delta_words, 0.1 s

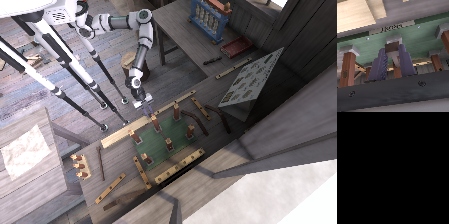R -165 847 393, 28 85 -44, 85 -1 53, 21. Base. Camera 956, -6 90 43, 100 6 0

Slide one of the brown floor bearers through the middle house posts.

R left 1 up 1 away 2 tipaway 0 open 15 B500500500
